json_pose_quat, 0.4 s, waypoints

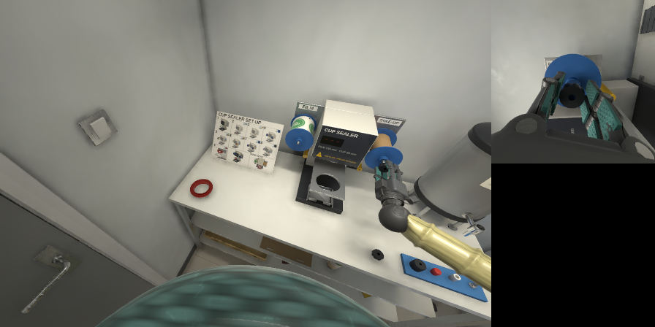R 666 -528 298, 95 -32 0, 11 33 -94, 39. Base. Camera 131 5 841, 70 5 -72, 7 -100 0
{"arm": {"position": [0.666, -0.528, 0.298], "rotation": [0.507, -0.307, 0.638, -0.491], "gripper": 0.039}, "base": [0.000, 0.000, 0.000]}

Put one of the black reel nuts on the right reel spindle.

{"arm": {"position": [0.676, -0.530, 0.298], "gripper": 0.000}}
